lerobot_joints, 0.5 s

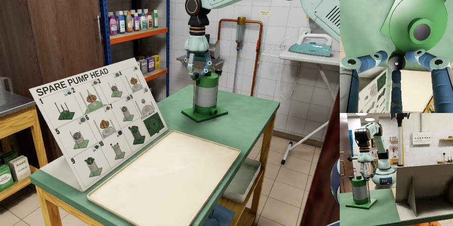R joints 14 39 62 2 71 -169, 594 -145 994, 0 0 -100, -90 43 0, 36, tips 0 -26 147, 22 12 147, -22 13 147. Torso joints 258. Base. Camera 147 805 1296, 46 -78 -42, -86 -51 1
{"j1.pos": 13.7, "j2.pos": 39.5, "j3.pos": 61.5, "j4.pos": 2.3, "j5.pos": 70.8, "j6.pos": -169.0, "grip.pos": 25, "thumb_x.pos": 0.0, "thumb_y.pos": -25.8, "thumb_z.pos": 146.7, "index_x.pos": 22.4, "index_y.pos": 12.5, "index_z.pos": 146.8, "middle_x.pos": -22.5, "middle_y.pos": 13.2, "middle_z.pos": 147.2, "t1.pos": 258.5, "forward.pos": 0.0, "left.pos": 0.0, "turn_left.pos": 0.0}

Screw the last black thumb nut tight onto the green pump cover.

{"j1.pos": 13.7, "j2.pos": 39.5, "j3.pos": 61.6, "j4.pos": 2.3, "j5.pos": 70.6, "j6.pos": -165.9, "grip.pos": 9, "thumb_x.pos": 0.0, "thumb_y.pos": -20.8, "thumb_z.pos": 146.7, "index_x.pos": 16.8, "index_y.pos": 9.2, "index_z.pos": 146.9, "middle_x.pos": -15.9, "middle_y.pos": 9.8, "middle_z.pos": 147.2, "t1.pos": 258.5, "forward.pos": 0.0, "left.pos": 0.1, "turn_left.pos": 0.0}
